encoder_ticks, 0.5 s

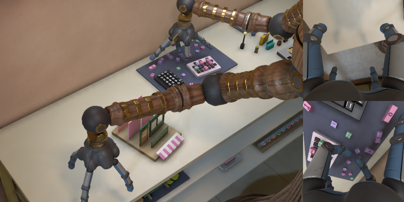R joints 64 32 -67 78 30 -92 50, 640 -474 47, -1 1 -100, 64 -77 -1, 21, tips 0 -20 163, 144 0 160, 0 20 163, -146 0 157. L joints -42 45 87 98 -45 -98 39, 631 358 157, 0 0 -100, 0 -100 0, 195, tips 0 110 179, 110 0 179, 0 -110 179, -110 0 179. Torso joints 531. Base. Camera 151 1156 1469, 25 -65 -72, -92 -39 3
2782,2416,1283,2934,2389,1006,2617,21,0,-20,163,144,0,160,0,20,163,-146,0,157,1565,2561,3035,3162,1531,937,2492,195,0,110,179,110,0,179,0,-110,179,-110,0,179,531,0,0,2048

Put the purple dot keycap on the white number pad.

2752,2432,1298,2902,2395,1022,2642,21,0,-20,163,147,0,156,0,20,163,-146,0,158,1565,2560,3036,3162,1531,936,2492,195,0,110,179,110,0,179,0,-110,179,-110,0,179,531,0,0,2048
